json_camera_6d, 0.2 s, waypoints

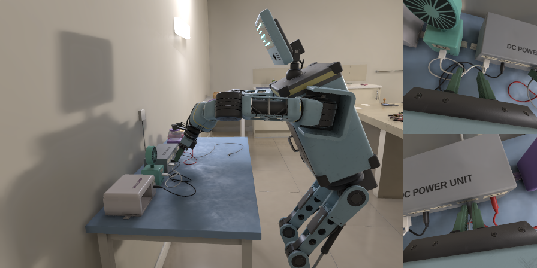R -127 106 1524, -52 81 28, 13 -24 96, 11. L -114 112 1304, -48 83 29, 14 -25 96, 34. Base. Camera 519, -4 -97 -24
{"right": {"position": [-0.127, 0.106, 1.524], "rotation": [-0.842, -0.539, -0.019, 0.133, -0.241, 0.961], "gripper": 0.011}, "left": {"position": [-0.114, 0.112, 1.304], "rotation": [-0.867, -0.499, -0.003, 0.141, -0.250, 0.958], "gripper": 0.034}, "base": [0.000, 0.000, 0.000]}

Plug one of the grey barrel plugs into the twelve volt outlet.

{"right": {"position": [-0.134, 0.105, 1.525], "rotation": [-0.832, -0.554, -0.023, 0.134, -0.241, 0.961], "gripper": 0.000}, "left": {"position": [-0.115, 0.114, 1.304], "rotation": [-0.867, -0.498, -0.002, 0.141, -0.250, 0.958], "gripper": 0.034}, "base": [0.000, 0.000, 0.000]}
